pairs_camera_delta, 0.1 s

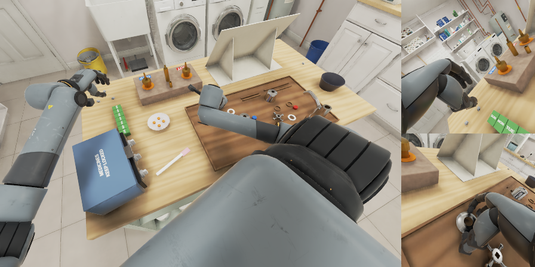R 53 -118 769, -21 42 88, 66 -60 44, 28, tips 16 16 109, 27 77 110, 6 44 68, -13 40 61. L -389 -183 649, 4 10 99, -8 99 -10, 32, tips 17 -23 124, 26 -71 125, 6 -71 124, -15 -71 121. Base. Head -40 57. Camera 589, 0 -55 -83

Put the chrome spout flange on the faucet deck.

R: position x=+1 y=+3 z=+3 rotation rx=-0.3 ry=+0.1 rz=-0.2 grip=-15 thumb thumb_x=+3 thumb_y=+20 thumb_z=-5 index index_x=-1 index_y=-19 index_z=-7 middle middle_x=+0 middle_y=+0 middle_z=-3 ring ring_x=+0 ring_y=+0 ring_z=-3 | L: position x=+0 y=-1 z=+1 grip=+1 thumb thumb_x=+0 thumb_y=+0 thumb_z=+0 index index_x=+0 index_y=+0 index_z=+0 middle middle_x=+0 middle_y=+1 middle_z=+0 ring ring_x=+0 ring_y=+0 ring_z=+0 | base forward=+0 left=+0 turn_left=+0.0
